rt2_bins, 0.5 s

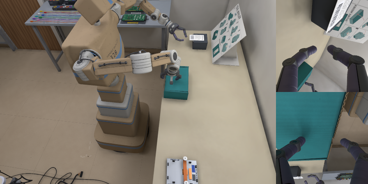R 445 -24 901, -8 38 -92, -100 -2 8, 73, tips 0 -43 146, 0 47 146. L 526 436 896, 78 -48 -41, 57 25 79, 21, tips 0 19 146, 0 -19 147. Base. Camera 457 -879 1822, -17 60 -78, 98 17 -9

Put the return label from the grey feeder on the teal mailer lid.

0 155 107 143 138 120 94 174 128 142 128 128 113 128 142 170 124 168 100 107 213 128 128 128 128 128 128 128 128 128
